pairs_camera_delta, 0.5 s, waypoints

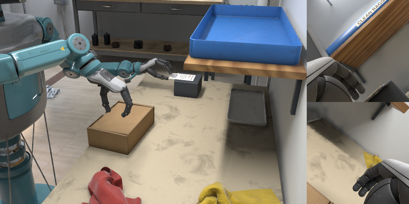R -113 24 995, 4 87 49, 93 15 -35, 43, tips 15 18 125, 21 76 125, 4 76 125. L 68 -129 1524, 85 53 -4, -44 74 51, 20, tips 15 -29 124, 21 -65 125, 4 -64 125. Base. Camera 621, -1 -90 -43

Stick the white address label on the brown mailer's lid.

R: position x=+0 y=+0 z=+0 grip=-1 thumb thumb_x=+0 thumb_y=+0 thumb_z=+0 index index_x=+0 index_y=+0 index_z=+0 middle middle_x=+0 middle_y=+0 middle_z=+0 | L: position x=+20 y=+4 z=-5 rotation rx=-0.1 ry=-0.1 rz=+0.0 grip=+1 thumb thumb_x=+1 thumb_y=+1 thumb_z=+0 index index_x=+0 index_y=+0 index_z=+1 middle middle_x=+0 middle_y=+0 middle_z=-1 | base forward=+0 left=+0 turn_left=+0.0
